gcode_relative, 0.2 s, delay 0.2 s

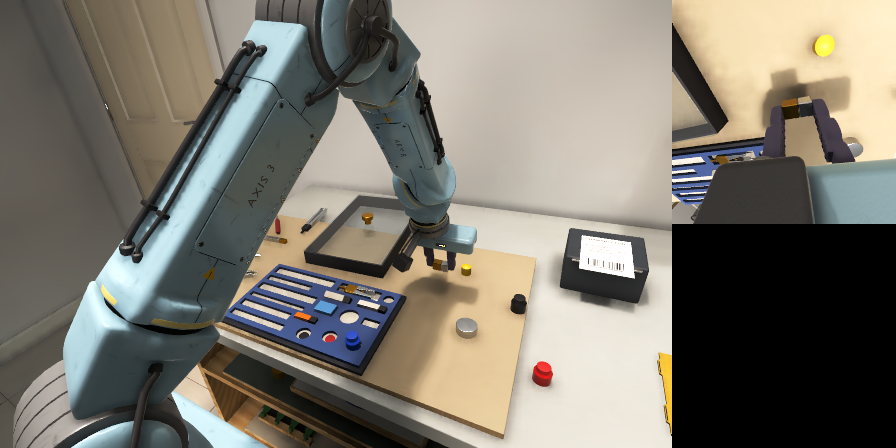R 603 -109 69, 25 0 -97, 2 -100 0, 29. Base. Camera 16 -303 499, 72 50 -48, 51 -85 -12

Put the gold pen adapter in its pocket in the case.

G91 G1 X-48.8 Y21.5 Z-0.6 A0.0 B0.0 C0.0 S0.4
